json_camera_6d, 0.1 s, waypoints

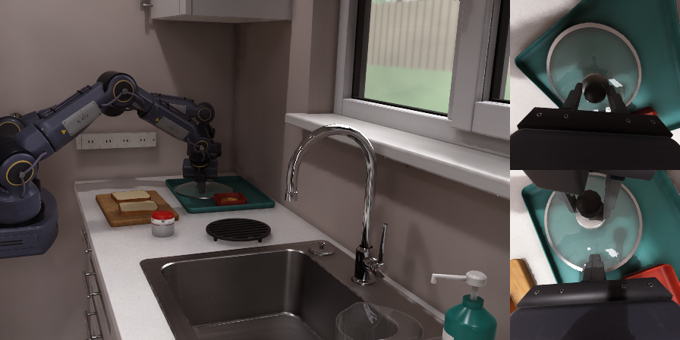R -180 66 1890, -2 73 68, 100 3 0, 0. L -179 21 1970, -3 97 22, 95 9 -28, 47. Base. Camera 521, 3 -97 -22
{"right": {"position": [-0.180, 0.066, 1.890], "rotation": [0.024, -0.682, 0.731, 0.999, 0.034, -0.001], "gripper": 0.000}, "left": {"position": [-0.179, 0.021, 1.970], "rotation": [0.297, -0.206, 0.932, 0.954, 0.094, -0.283], "gripper": 0.047}, "base": [0.000, 0.000, 0.000]}

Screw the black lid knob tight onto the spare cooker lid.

{"right": {"position": [-0.180, 0.070, 1.890], "rotation": [0.027, -0.679, 0.734, 0.999, 0.037, -0.003], "gripper": 0.000}, "left": {"position": [-0.180, 0.022, 1.969], "rotation": [0.304, -0.204, 0.931, 0.952, 0.095, -0.290], "gripper": 0.060}, "base": [0.000, 0.000, 0.000]}
